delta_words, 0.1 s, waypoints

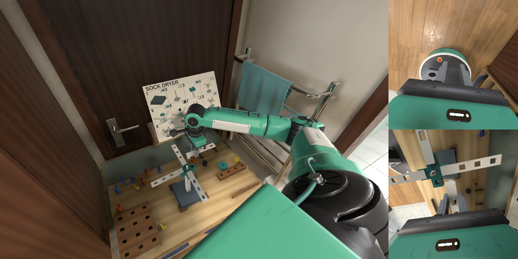R 3 595 513, -1 100 -1, -46 0 89, 21. L -290 953 -367, 0 100 0, -63 0 77, 30. Base. Head -38 42. Camera 1658, 0 66 75, 100 0 0

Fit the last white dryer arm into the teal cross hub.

R right 8 near 16 tipaway 0 close 11 L right 0 tipaway 0 B500499500 E504504
